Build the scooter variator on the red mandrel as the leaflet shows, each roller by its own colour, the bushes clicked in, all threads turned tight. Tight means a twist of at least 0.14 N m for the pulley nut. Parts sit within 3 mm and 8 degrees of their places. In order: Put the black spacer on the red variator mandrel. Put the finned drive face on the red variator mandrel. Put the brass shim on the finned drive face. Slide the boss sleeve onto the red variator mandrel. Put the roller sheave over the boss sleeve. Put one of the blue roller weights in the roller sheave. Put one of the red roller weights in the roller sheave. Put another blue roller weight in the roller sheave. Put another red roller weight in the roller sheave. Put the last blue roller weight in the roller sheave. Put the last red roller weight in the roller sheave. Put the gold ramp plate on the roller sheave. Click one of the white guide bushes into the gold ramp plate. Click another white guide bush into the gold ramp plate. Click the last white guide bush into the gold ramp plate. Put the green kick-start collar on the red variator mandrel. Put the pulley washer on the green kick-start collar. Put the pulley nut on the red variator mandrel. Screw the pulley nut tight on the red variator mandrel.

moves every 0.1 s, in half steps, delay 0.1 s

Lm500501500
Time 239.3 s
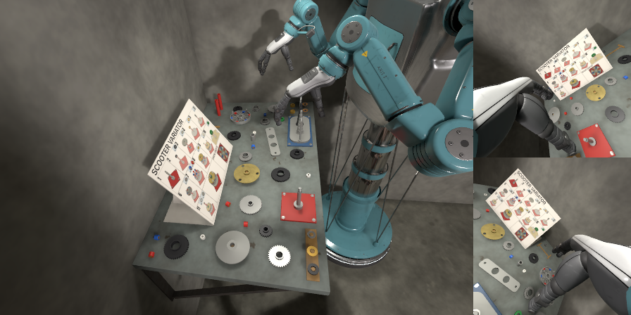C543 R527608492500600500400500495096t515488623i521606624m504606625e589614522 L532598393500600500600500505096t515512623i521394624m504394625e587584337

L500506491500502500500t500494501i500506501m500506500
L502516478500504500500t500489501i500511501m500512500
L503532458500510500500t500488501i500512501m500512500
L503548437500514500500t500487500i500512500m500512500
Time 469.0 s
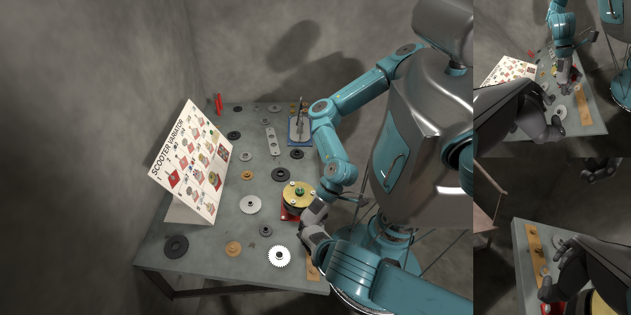C543 R539683354500600500416500445022t517521607i517572608m506543574e565633441 L531648319500600500527500404014t517473606i517432608m506456574e596595259

R500520500e511516499
R500510500e508514498
R500504500
hold
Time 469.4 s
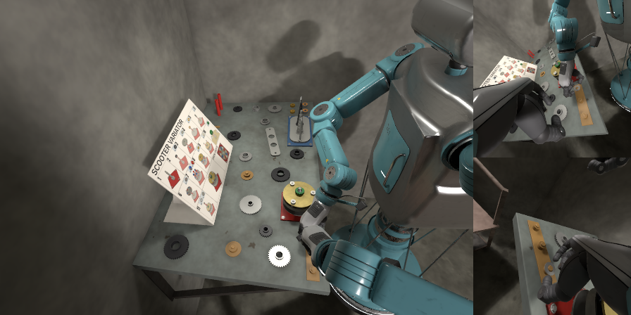C543 R539686354500600500416500445022t517521607i517572608m506543574e567636441 L531648319500600500527500404014t517473606i517432608m506456574e596595259

hold
Rt500503500i500497500
Rt500505500i500495500
Ri500495500
Ri501495500
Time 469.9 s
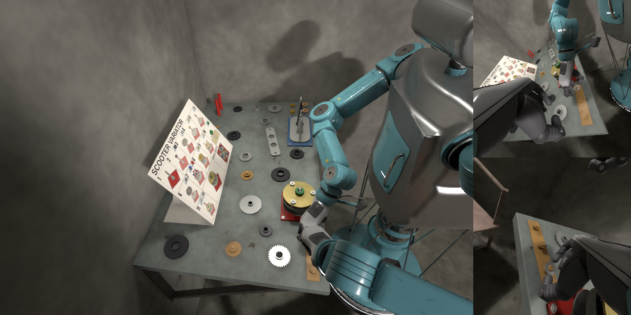C543 R539686354500600500416500445016t517525607i517568608m506543574e567636441 L531648319500600500527500404014t517473606i517432608m506456574e596595259

Rt501502500i501495500
Rt501502500i501495500
Rt500503500i500495500
Rt500503500i499500500
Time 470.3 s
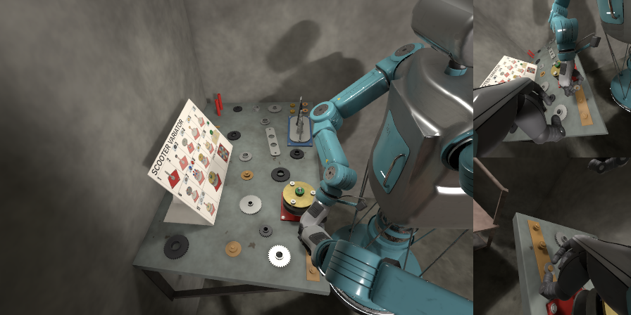C543 R539686354500600500416500445010t517528607i518563608m506543574e567636441 L531648319500600500527500404014t517473606i517432608m506456574e596595259

Rt500501499i500499499
Ri501497498m500500499
Rt500503498i501494498m500500497
hold
Rm500500497
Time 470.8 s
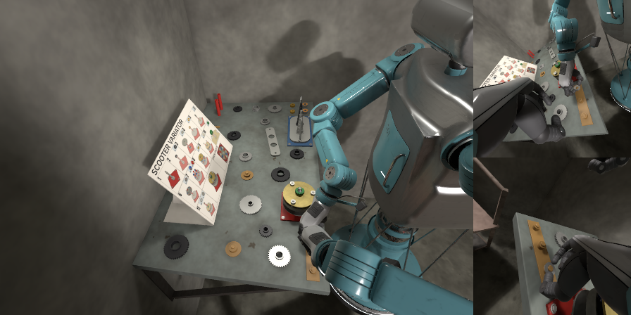C543 R539686354500600500416500445010t517528607i518564608m506543572e567636441 L531648319500600500527500404014t517473606i517432608m506456574e596595259

Rm500500497
Rm500500497
Rm500500497
hold
